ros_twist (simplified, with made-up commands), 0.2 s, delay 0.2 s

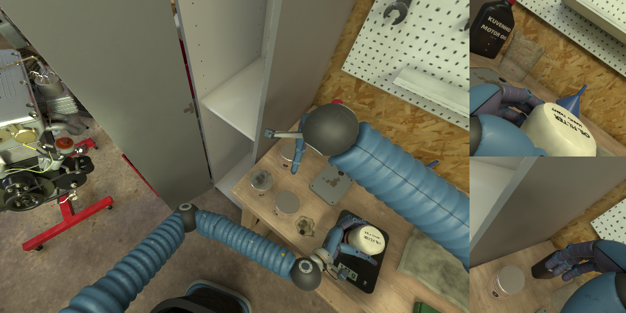R 669 -125 1178, 0 0 -100, 100 0 0, 116, tips 15 -27 139, 23 111 142, 6 111 142, -11 111 137. L 556 -424 953, 28 -95 -16, -96 -27 -5, 94, tips 14 14 142, 23 -94 143, 6 -95 143, -11 -96 138. Camera 309 -63 1677, 48 17 -86, 33 -95 0

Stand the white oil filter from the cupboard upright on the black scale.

right_twist: {linear: {x: 0.000, y: 0.000, z: 0.000}, angular: {x: 0.00, y: 0.00, z: 0.00}}
right_gripper: {position: 0.116}
right_thumb: {thumb_x: 0.000, thumb_y: 0.000, thumb_z: 0.000}
right_index: {index_x: 0.000, index_y: 0.000, index_z: 0.000}
right_middle: {middle_x: 0.000, middle_y: 0.000, middle_z: 0.000}
right_ring: {ring_x: 0.000, ring_y: 0.000, ring_z: 0.000}
left_twist: {linear: {x: 0.000, y: 0.000, z: 0.000}, angular: {x: 0.00, y: 0.00, z: 0.00}}
left_gripper: {position: 0.108}
left_thumb: {thumb_x: -0.003, thumb_y: 0.038, thumb_z: -0.002}
left_index: {index_x: 0.001, index_y: -0.047, index_z: 0.000}
left_middle: {middle_x: 0.000, middle_y: -0.041, middle_z: 0.000}
left_ring: {ring_x: 0.000, ring_y: -0.045, ring_z: 0.000}
